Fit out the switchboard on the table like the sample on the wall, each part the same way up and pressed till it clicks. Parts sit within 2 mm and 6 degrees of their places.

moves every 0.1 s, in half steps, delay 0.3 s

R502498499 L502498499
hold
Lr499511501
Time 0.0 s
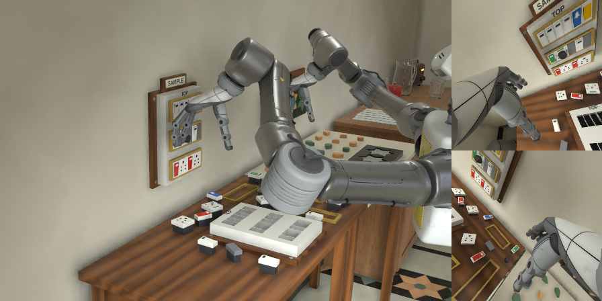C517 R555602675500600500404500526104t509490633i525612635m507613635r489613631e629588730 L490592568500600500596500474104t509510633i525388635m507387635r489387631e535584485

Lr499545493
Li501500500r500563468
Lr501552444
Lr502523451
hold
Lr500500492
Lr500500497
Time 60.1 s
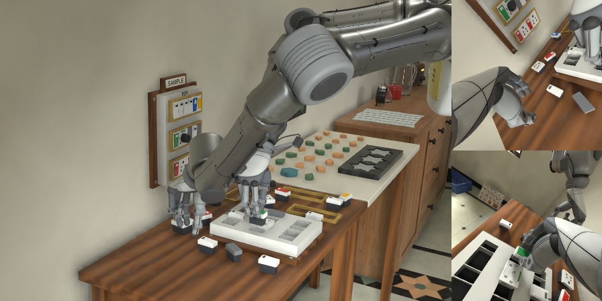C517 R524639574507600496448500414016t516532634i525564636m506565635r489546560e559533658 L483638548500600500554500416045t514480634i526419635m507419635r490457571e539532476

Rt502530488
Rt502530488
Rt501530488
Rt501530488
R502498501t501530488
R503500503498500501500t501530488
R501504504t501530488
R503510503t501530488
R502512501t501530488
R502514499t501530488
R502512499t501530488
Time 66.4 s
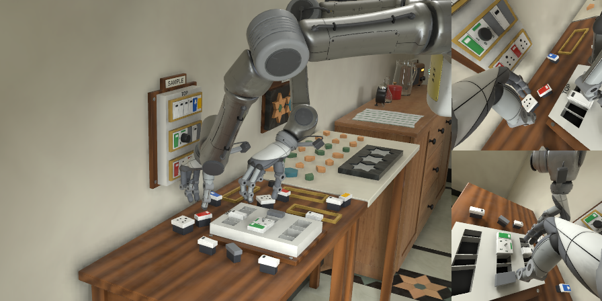C517 R529637598490599494410488458068t512509634i525593635m507593635r489543571e561524668 L487638591501600500554499416045t514480634i526419635m507418635r490457571e527528509

R543500623502576493500e552524568 L503510516
R541500617500572494500e547510559 L502514501
R538500612500566494500e548506557 L501512498
R534504598498558494500e546508549 L502510499
R526510572499542496500e543522537 L502508499
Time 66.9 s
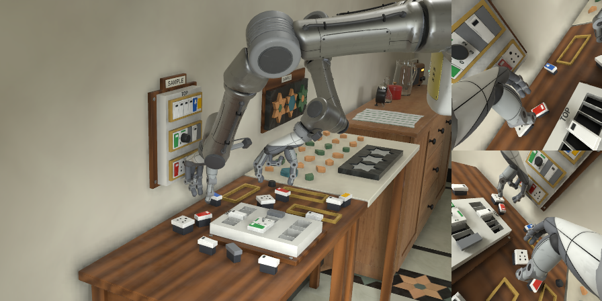C517 R541637632496600500404496526068t512509634i525593635m507593635r489543571e577536694 L488641604500600499554499416045t514480634i526419635m507418635r490457571e526529524

R516516545499526498500e537532526
R506518521502512499500
R502516506502504499500 L501498498
R501512498
R501508498
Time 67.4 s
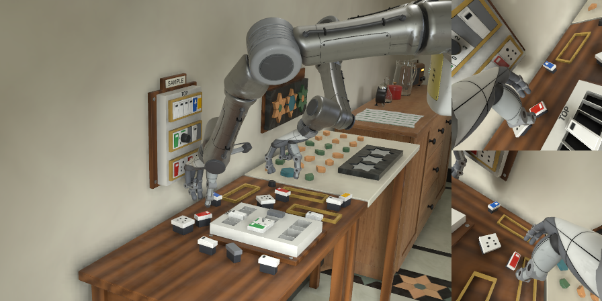C517 R548640652500600499421500562068t512509634i525593635m507593635r489543571e590540707 L488643604500600500553500416045t514480634i526419635m507418635r490457571e526533524

R501508498
L504498499
R502502499
hold
hold
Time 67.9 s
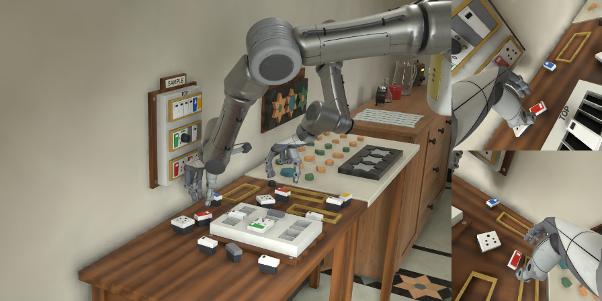C517 R548643652501600500422500562068t512509634i525593635m507593635r489543571e590544706 L488643604500600500554500416045t514480634i526419635m507418635r490457571e526533524

hold
hold
hold
R501498498 L501498498
R501498496
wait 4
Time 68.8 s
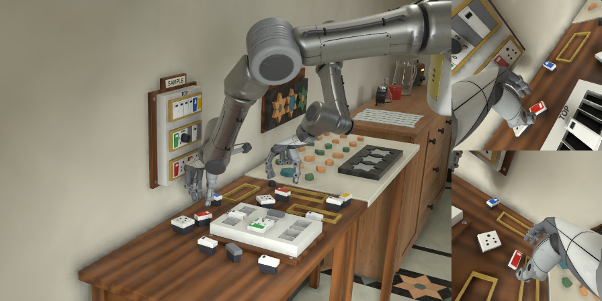C517 R548643652500600500422500562068t512509634i525593635m507593635r489543571e590544706 L488643604500600500554500416045t514480634i526419635m507418635r490457571e526533524

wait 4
L503508497t500498500i500502500m500502500
L503518497t501495500i500505500m500504500
L504528499m500505500
L502534499t501496500i500505500m500504500
L504534499t501497500i500505500m500504500
L503526497t500497500i500505500m500504500
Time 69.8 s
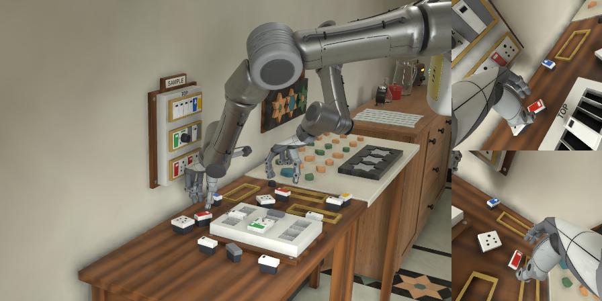C517 R548643652500600500422500562068t512509634i525593635m507593635r489543571e590544706 L488646603500600500554499416039t514477634i526422635m507421635r490457571e527535523

L501516498502500501500t500497500i500505500m500504500
R502498499 L502508499t501497500i500505500m500504500
Lt501496500i500505500m500504500
Li500505500m500504500
Lt501496500i500505500m500505500
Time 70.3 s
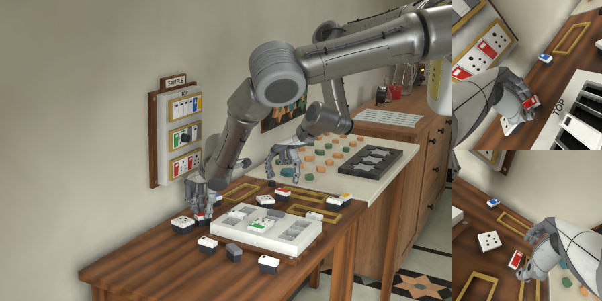C517 R548643652500600500422500562068t512509634i525593635m507593635r489543571e590544706 L488654603500600500553500415027t515472634i526430635m507428635r490457571e528544523

Lt500501500i500501500m500505500
Lm500505500
Lt501489497i499506498m499504498r500500499
L502496499t503475493i498512496m499507496r500500497
L502492499t504467488i497516494m499511494r500500497
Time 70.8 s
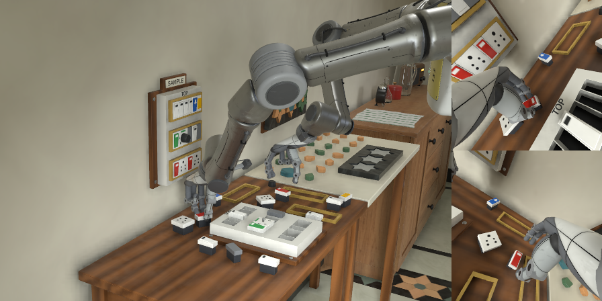C517 R548643652500600500422500562068t512509634i525593635m507593635r489543571e590544706 L488654603500600501553500415020t515471634i526434636m507434635r490457571e529545523

L502484499t503469488m499512494r500500497
L502478499t503470489i497517494m499513494r500500497
L501480498t503471489r500500497
L501484498t503471489r500500497
Lt503470488m500513494r500499497
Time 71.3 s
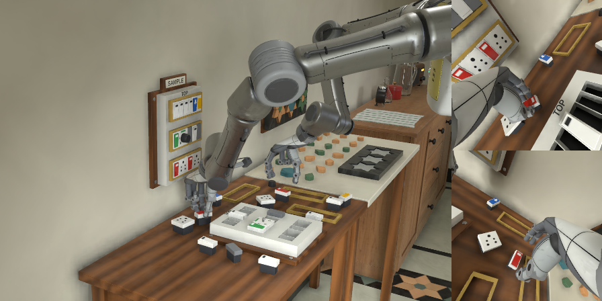C517 R548643652500600500422500562068t512509634i525593635m507593635r489543571e590544706 L488652603500600501553501415016t516467634i525435636m506434635r490456567e528543523

Lt503470488r500499497
L504498499t502470488r500499497
Lt502471488
Lt502471489r499499498
Lt502471489r499498499
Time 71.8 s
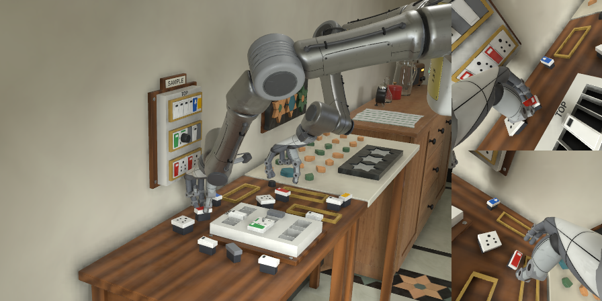C517 R548643652500600500422500562068t512509634i525593635m507593635r489543571e590544706 L488649603500600501553501415016t516467634i525435636m506434635r490455562e528540523

Lt502471489e502510499
Lt502471488e503514495
L502498499t502471489i498518493e504514493
Lt502471489e505520488
Lt502471489e506524486
Lt502470488i496517493e508526485
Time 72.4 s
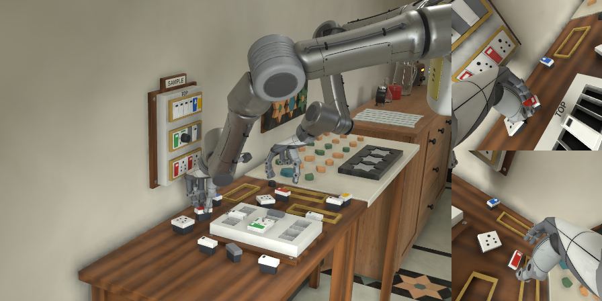C517 R548643652500600500422500562068t512509634i525593635m507593635r489543571e590544706 L488649603500600500553500415016t516467634i525435636m506435635r489453560e528541521

Lt502470488e510528484
Lt502470488e511534482
Lt502470488e513540481
Lt502470488e517546480
Lt502470488e521552481
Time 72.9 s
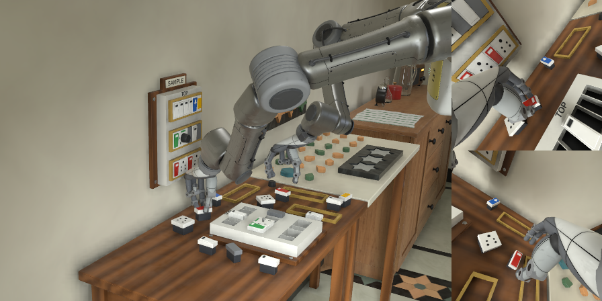C517 R548643652500600500422500562068t512509634i525593635m507593635r489543571e590544706 L488649603500600501554500416016t516467634i526436636m507434635r489453560e529546516

Lt502470488e526558484
Lt502470488e531564486
Lt502470488e535568492
Lt502471488e539572497
Lt501471488e543572504
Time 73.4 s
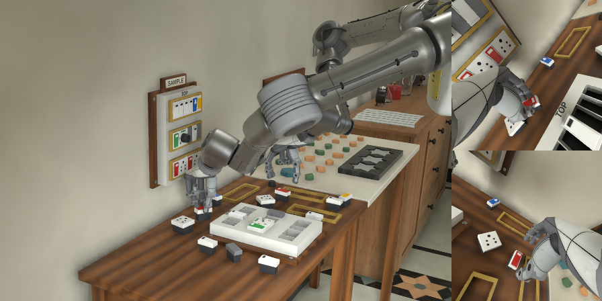C517 R548643652500600500422500562068t512509634i525593635m507593635r489543571e590544706 L488649603500600501553500416016t516467634i526436636m507434635r489453560e535559510

Lt501470488e548574513
L502498499t501470489e551574522
L504496499t501470489e550568527
L508490493499492502500t501470488e538546514
L517484489498480501500t501470488e529530498
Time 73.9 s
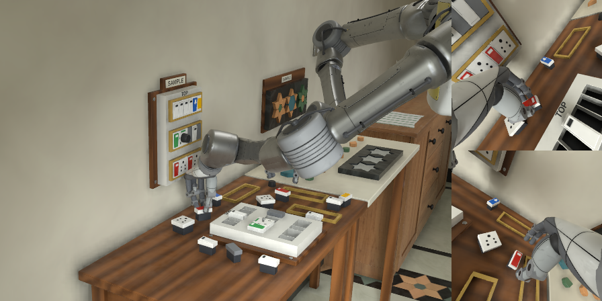C517 R548643652500600500422500562068t512509634i525593635m507593635r489543571e590544706 L488649603500600501553500415016t516467634i526436636m507435635r489453560e546578508

L530470481500464500500t501470488
L543456470502450499500t501470488i496517493
L557448460502436499500t501470488
L567448451500426500500t501470489
L574460447500422500500t501470489
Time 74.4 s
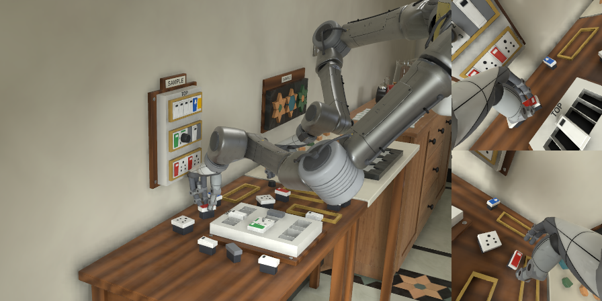C517 R548644652501600500422500562068t512509634i525593635m507593635r489543571e590544706 L492646601501600500565500424016t516467634i526436636m507435635r489453560e557591508

L578474445500420500500t501470489m500512495
L579486443500420500500t501470489
L581496444500422500500t501470489
L581500444500422500500t501470488e576536538
L579500445498422501500t501470488e571528543
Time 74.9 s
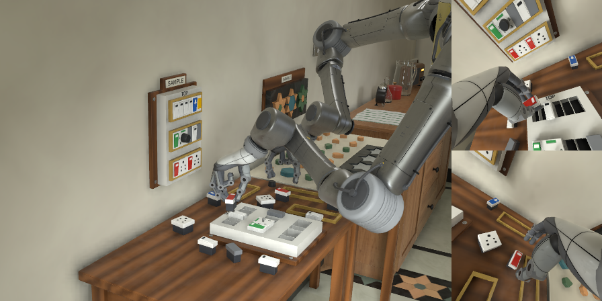C517 R548643652500600500422500562068t512509634i525593635m507593635r489543571e590544706 L509635588500600503598501481016t516467634i525436636m507435635r489453560e578606507

L578500445498422501500t501470488e569524548
L573500451500424500500t501470488e575522561
L563500458498430501500t501471488e594518591
L550502466498438501500t501471489e597508607
L539510478498454499500t501471489e569500577
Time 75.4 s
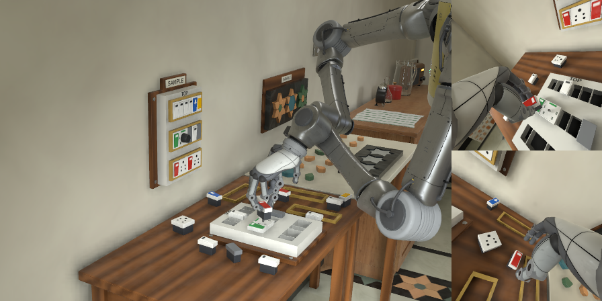C517 R548643652500600500422500562068t512509634i525593635m507593635r489543571e590544706 L530634572497600504586501552016t516467634i525436636m508435635r489453560e601616516

L525518486498472499500t501471489e534498538
L510520493498486501500t501471489e509500510
L501516496t500471489e496502495
Lt500471489
L502500499t500471489
